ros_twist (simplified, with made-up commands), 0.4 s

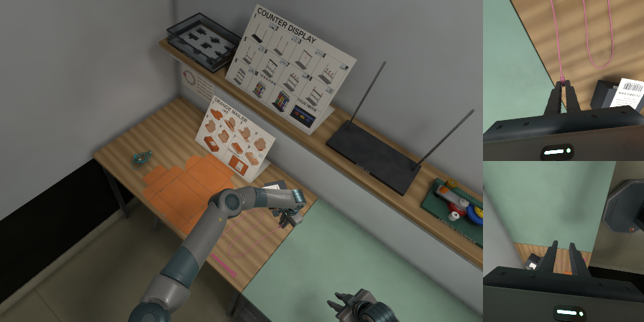R 553 -159 1118, 21 32 -92, -97 17 -16, 30. L 767 173 909, 1 0 -100, 27 96 0, 11. Base. Camera 68 47 2308, 49 30 -82, 64 -76 11

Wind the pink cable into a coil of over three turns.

right_twist: {linear: {x: -0.020, y: 0.045, z: 0.064}, angular: {x: 0.66, y: -0.37, z: 1.09}}
right_gripper: {position: 0.030}
left_twist: {linear: {x: -0.122, y: -0.065, z: 0.166}, angular: {x: 0.01, y: -0.01, z: 0.25}}
left_gripper: {position: 0.000}
cmd_vel: {linear: {x: 0.000, y: 0.000}, angular: {z: 0.000}}
